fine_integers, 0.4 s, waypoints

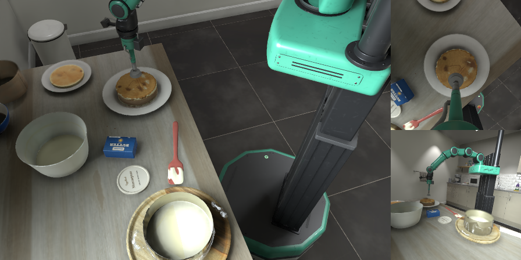R 611 75 111, 2 0 -100, 0 -100 0, 40. Camera 54 778 870, 26 -57 -78, -91 -40 -1
61057,7505,11104,31391,36,312,4000

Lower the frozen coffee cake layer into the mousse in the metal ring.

63056,6353,8950,31370,36,596,4000
